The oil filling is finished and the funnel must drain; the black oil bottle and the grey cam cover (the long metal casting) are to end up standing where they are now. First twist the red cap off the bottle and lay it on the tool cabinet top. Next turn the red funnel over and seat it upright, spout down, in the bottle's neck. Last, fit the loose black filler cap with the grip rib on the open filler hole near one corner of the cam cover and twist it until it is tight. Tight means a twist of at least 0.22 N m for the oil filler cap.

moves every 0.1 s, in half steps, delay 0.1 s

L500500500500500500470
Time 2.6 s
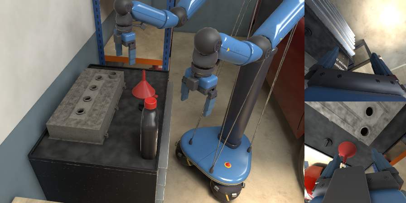C538 R474627489500600500438500578094e534593536 L541625404500600500562500422094e601592451

R501498489496496501500 L496496499500508500500
R504498474493490504500 L491488498498520500500
R509496446485482508500 L481476497497540503500
R514494416478472510500 L471468493497560503500
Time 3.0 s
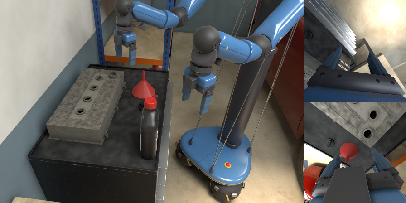C538 R475627484498600496434502575094e534592535 L539623404500600499553499415069e600591451

R519490396472466513500 L465460490497574503500
R525486386469466516500 L461454491495580503500
R530480383467466517500 L461452493493582504500
R535476386467466517500 L462452495492582502500
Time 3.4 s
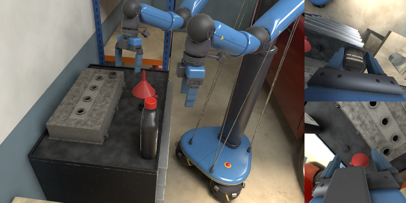C538 R479625461492596474417508555094e538592531 L531615402496600497499497400064e595583449

R540470389465466517500 L464452497492584500500
R544466390465468515500 L465450499492584500500
R549462393465470515500 L467450500490582501500
R554458395465472517500 L467448500490582501500
